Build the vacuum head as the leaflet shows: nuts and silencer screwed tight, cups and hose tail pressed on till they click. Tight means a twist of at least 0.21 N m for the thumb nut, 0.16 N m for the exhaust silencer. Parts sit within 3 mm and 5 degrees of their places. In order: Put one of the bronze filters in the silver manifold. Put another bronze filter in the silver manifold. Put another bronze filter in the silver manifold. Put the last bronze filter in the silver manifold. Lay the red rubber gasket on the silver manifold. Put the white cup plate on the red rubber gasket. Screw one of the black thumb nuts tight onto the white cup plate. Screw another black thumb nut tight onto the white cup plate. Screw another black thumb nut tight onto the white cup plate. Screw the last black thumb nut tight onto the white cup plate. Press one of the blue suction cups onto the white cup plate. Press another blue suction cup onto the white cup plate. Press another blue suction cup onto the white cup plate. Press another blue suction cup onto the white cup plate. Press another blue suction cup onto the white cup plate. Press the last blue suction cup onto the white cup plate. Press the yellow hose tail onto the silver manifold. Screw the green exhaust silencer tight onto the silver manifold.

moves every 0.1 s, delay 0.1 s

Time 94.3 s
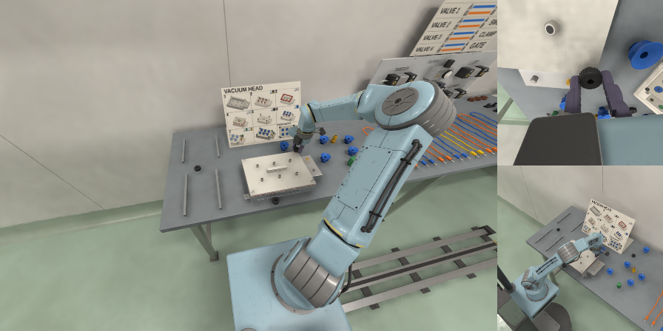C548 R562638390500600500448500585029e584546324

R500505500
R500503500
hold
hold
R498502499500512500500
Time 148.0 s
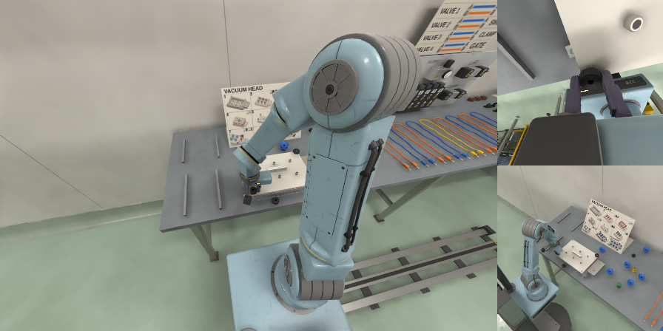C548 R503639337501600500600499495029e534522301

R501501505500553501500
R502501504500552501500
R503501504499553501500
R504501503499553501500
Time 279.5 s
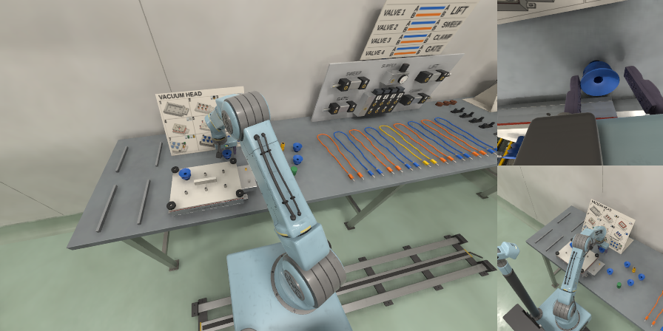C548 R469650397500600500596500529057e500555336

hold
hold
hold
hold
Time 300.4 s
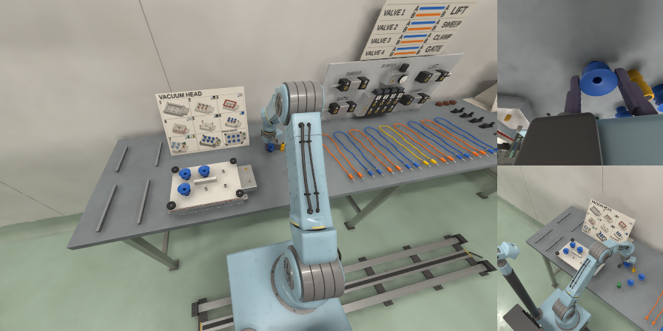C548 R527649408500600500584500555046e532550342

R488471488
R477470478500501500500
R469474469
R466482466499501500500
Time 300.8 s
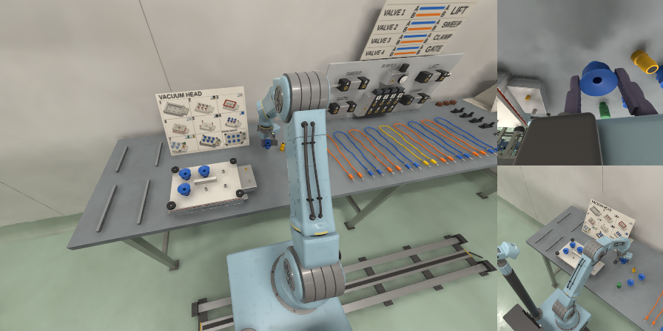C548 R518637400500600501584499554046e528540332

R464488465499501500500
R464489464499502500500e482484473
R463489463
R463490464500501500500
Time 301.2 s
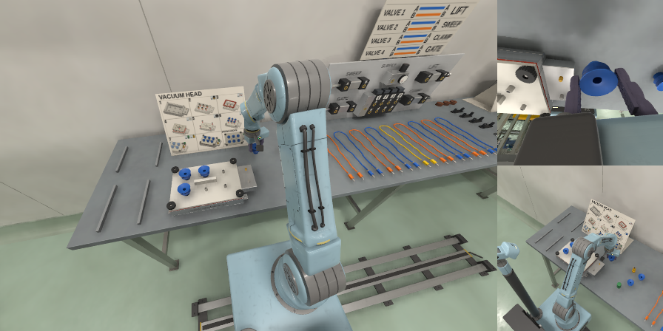C548 R504632386500600500585500552046e523535323

R463490463500501500500
R463490463500501500500
R464490464499501500500
R463490463499501500500
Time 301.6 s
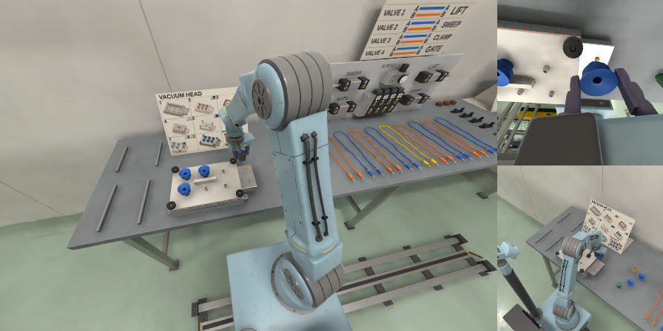C548 R485627368500600500586500550046e516528309

R463489463500501500500
R463490463500502500500
R463490463
R463491463
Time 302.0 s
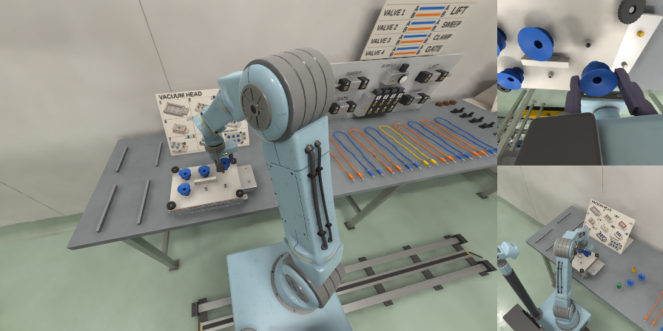C548 R469623351500600500587500548046e512526300

R464496465500501500500
R467503468
R477510478499501500500
R490514490
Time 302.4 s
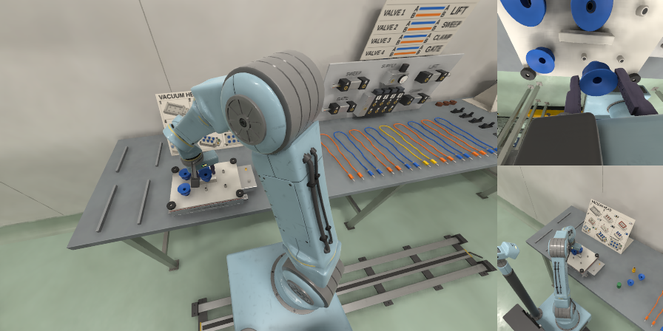C548 R456623338501600500588499547046e507526296

R497511498
R499507499
hold
R501501500
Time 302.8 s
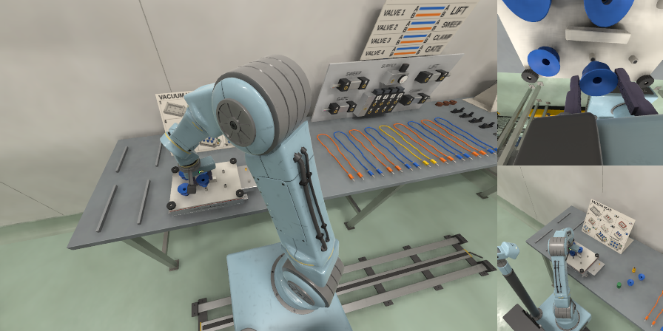C548 R455627337500600500588500547046e505527296

hold
hold
hold
R499505501
R499510501
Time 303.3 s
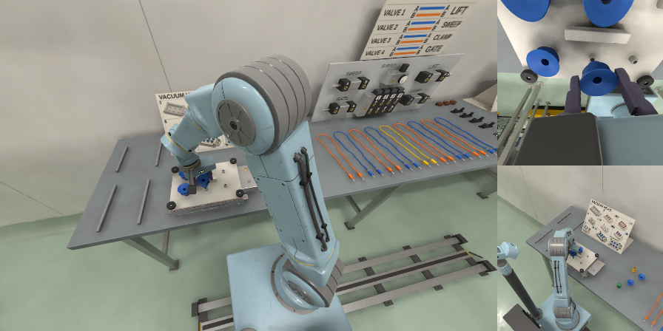C548 R455627337500600500588500547046e505527297

R500511501
R500509500
R500508500
R500507500
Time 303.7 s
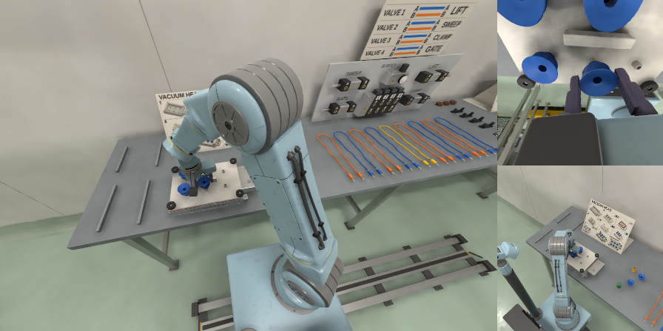C548 R455632338500600500588500547046e503529299

R500506500
R500506500
R500508500
R500507500
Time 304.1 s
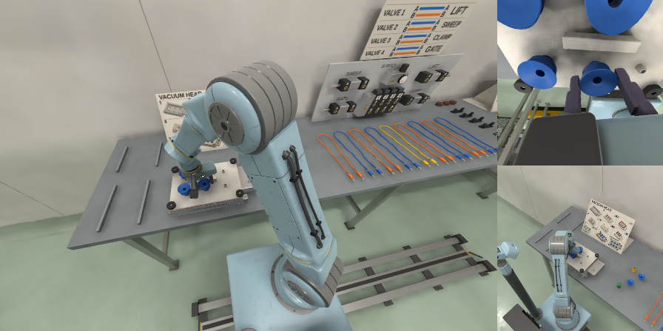C548 R455634338500600500588500547046e502529300

R501506500
R500506500
hold
R500505501500500500500
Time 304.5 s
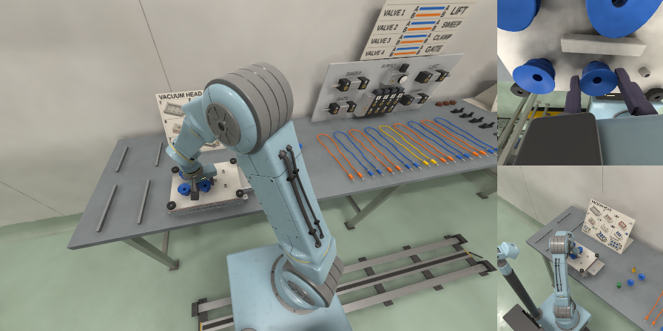C548 R455636338500600500588500547046e501530300

hold
hold
R500502501
R500500501
R500499501
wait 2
R500499501500500500515
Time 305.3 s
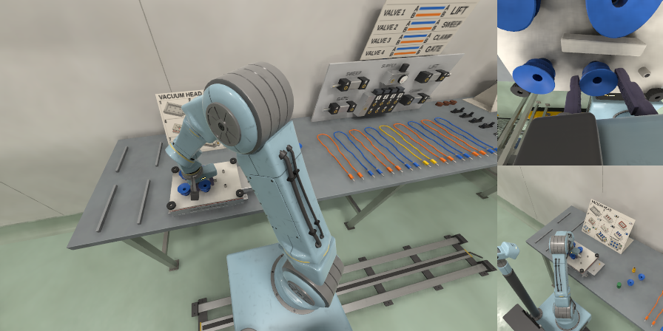C548 R455636337500600500588500547046e501530300

R500499501500500500506
hold
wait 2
R499498500
R499493500
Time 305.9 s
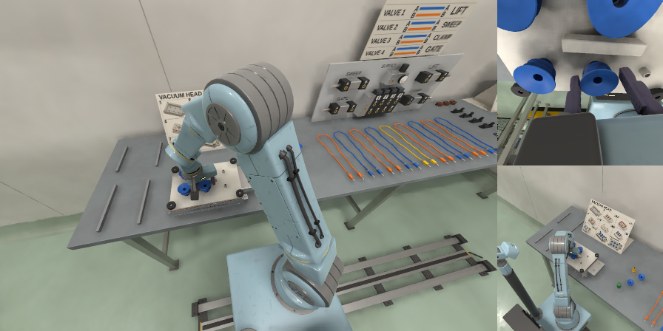C548 R455636337500600500588500547052e501530300

R499484500
R508479503
R522478510500501500500
R535483517500502500500
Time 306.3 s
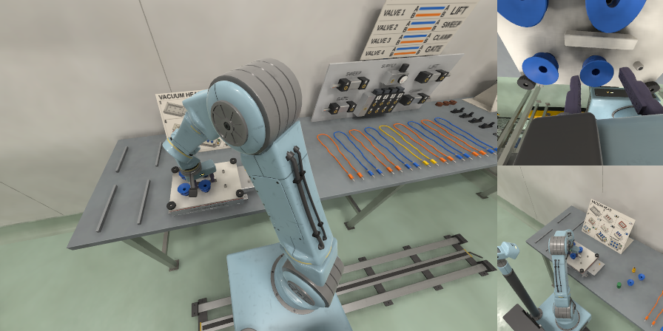C548 R456630338500600500588500547052e505528298

R542492521500502500500
R544500522
R546504522500502500500
R546504523
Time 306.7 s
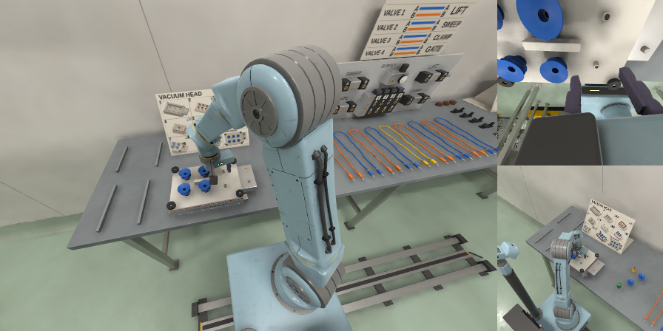C548 R475626348500600500590500545052e516524298

R545504522500502500500
R545505522500502500507
R546505523500502499500
R546505523500502499500
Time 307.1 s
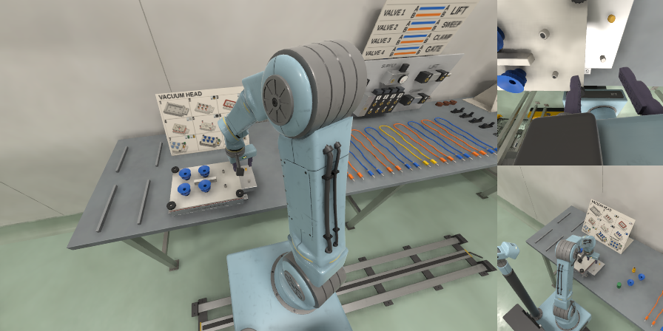C548 R495628357500600500591500542056e523524302

R545504522500502500500
R546504522500502500500
R546504523501502500500
R545505523501502500500
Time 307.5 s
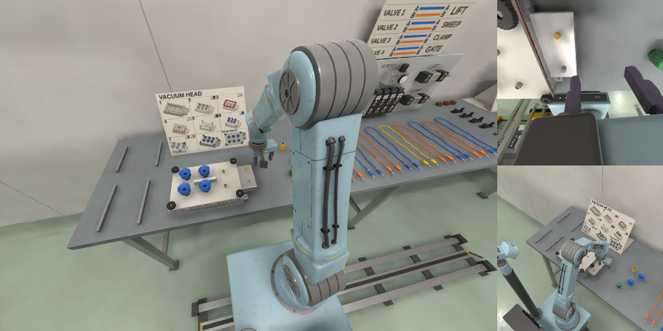C548 R516630367500600500592500539059e529525308

R546505522500502500500
R546504522500502500500
R545504522
R545506522500502499500
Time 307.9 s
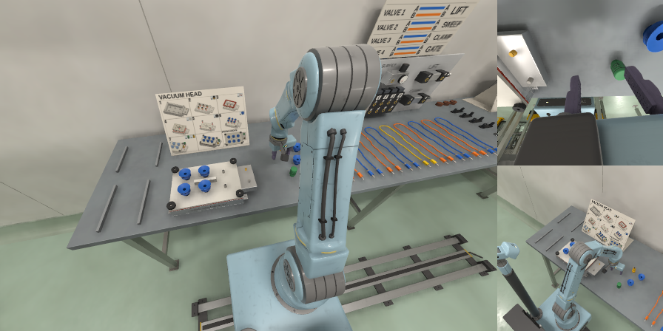C548 R536632377499600500593500537059e536529316

R544510522
R539514519500502500500
R529518514
R516518508501501500500
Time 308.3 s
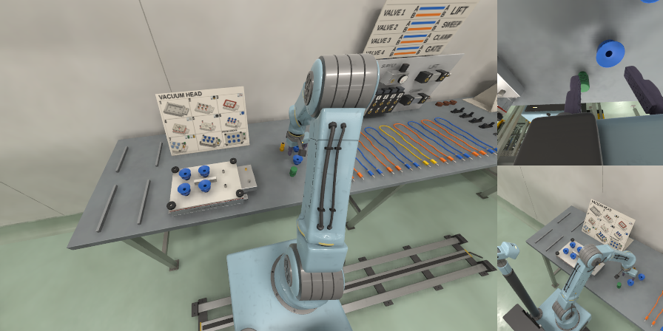C548 R554637386500600500594501534059e543534325

R506514503
R501508500
R500504500
R500503500
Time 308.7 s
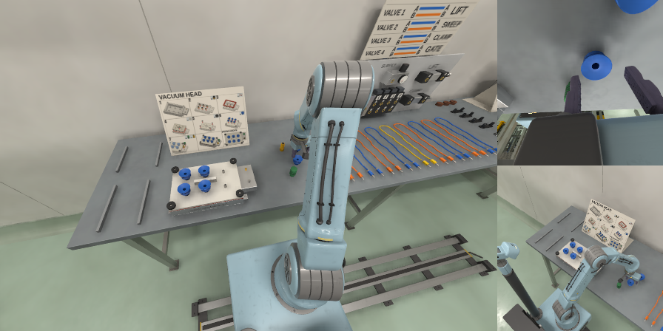C548 R557642387500600500594500534059e544536328

hold
hold
hold
R499510499
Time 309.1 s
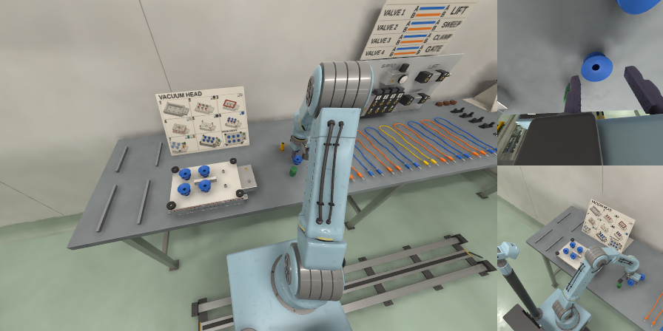C548 R557643387500600500594500534059e544536328

R499519499e496508511
R500519499e497508511
R500513499e500506507
R501507500
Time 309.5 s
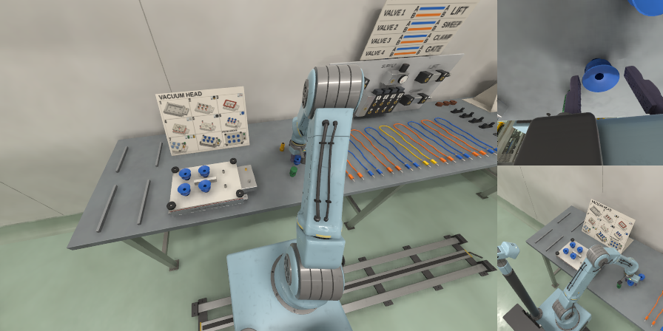C548 R556650387500600500594500534059e543540332

R502502501
hold
hold
R500500500500500500480
